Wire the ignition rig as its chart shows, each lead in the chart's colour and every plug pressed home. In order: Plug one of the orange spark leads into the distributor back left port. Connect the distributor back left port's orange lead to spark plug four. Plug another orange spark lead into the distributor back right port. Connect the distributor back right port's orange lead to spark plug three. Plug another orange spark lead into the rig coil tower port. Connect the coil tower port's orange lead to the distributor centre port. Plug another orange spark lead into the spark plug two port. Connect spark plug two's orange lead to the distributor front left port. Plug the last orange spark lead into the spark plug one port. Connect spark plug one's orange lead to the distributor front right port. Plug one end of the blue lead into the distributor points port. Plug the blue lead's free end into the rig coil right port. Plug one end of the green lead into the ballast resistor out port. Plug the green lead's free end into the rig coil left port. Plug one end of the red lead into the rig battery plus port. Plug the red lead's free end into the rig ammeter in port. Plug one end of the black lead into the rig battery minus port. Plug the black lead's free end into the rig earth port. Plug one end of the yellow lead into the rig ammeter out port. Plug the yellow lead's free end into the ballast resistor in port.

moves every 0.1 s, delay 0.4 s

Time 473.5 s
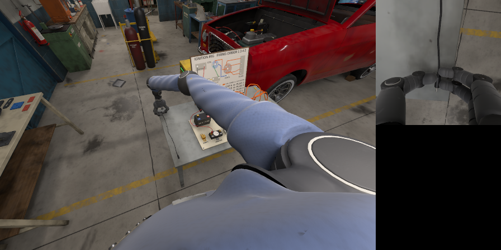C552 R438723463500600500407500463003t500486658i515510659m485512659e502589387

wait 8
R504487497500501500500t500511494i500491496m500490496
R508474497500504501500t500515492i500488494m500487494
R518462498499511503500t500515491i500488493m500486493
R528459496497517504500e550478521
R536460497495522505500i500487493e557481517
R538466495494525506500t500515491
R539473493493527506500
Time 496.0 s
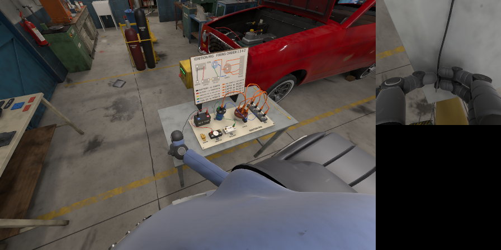C552 R482720355497600501600503500002t500486658i515509659m485512659e579686279

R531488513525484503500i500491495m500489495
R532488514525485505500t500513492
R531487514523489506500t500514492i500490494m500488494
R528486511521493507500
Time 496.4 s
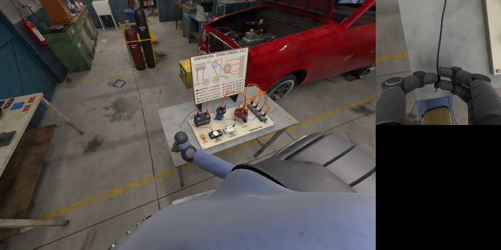C552 R490709360496597525599500517001t500486658i515507659m485511660e597679288

R527485513521495507500
R531485516522497508500t500515491i500488494m500486493
R534484520525500509500
R535486522527503509500t500515490i500490495m500485492
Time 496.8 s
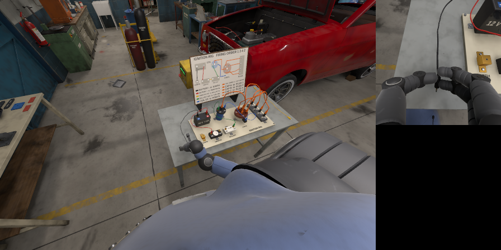C552 R501704367483583553594498534000t500487658i515507659m485512660e623668279

R532487523528506508500
R528488523528509508500t500516490m500485492
R525489522527512508500e480515468
R521492520525515507500e467525471
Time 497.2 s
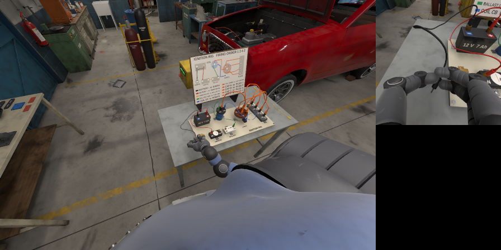C552 R513697375473561574593497536000t500489658i515500657m485511660e640656267

R517494517523515505500
R513498514519514504500
R510502510514512503500
R506507506510508502500
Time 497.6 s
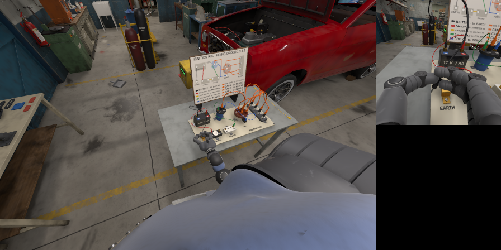C552 R524691385478527594597498524000t500489659i515500657m485511661e640656254

R503509503506505501500
R502506501503503500500
hold
hold
